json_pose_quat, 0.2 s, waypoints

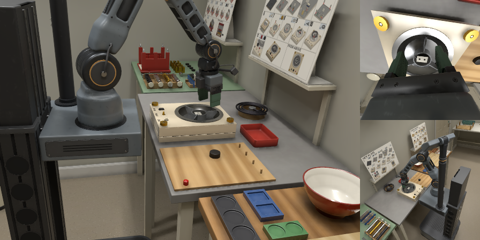R 442 111 106, 10 4 -99, 34 -94 0, 64. Base. Camera 111 -964 501, 19 90 -40, 98 -19 5
{"arm": {"position": [0.442, 0.111, 0.106], "rotation": [0.009, -0.984, -0.171, -0.054], "gripper": 0.064}, "base": [0.000, 0.000, 0.000]}

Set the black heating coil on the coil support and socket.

{"arm": {"position": [0.471, 0.123, 0.105], "rotation": [-0.005, -0.947, -0.322, 0.002], "gripper": 0.048}}
